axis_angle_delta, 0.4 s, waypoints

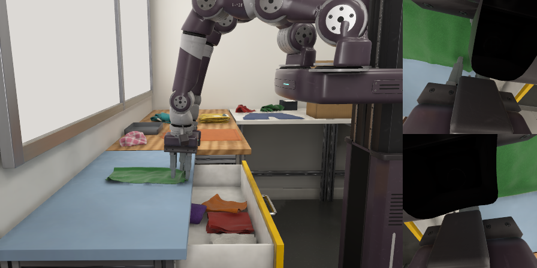R 443 -72 818, 8 19 -98, 100 -4 8, 2. L 448 17 825, 5 -7 -100, -100 5 -5, 32. Base. Camera 376 994 1136, 1 -98 -19, -100 -1 -1

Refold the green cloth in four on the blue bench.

right position: 0.0 -0.1 0.0; gripper: 0.0
left position: -0.2 -0.1 0.1; rotation: 0.11 -0.15 0.98 0.5
base: 0.0 0.0 0.0
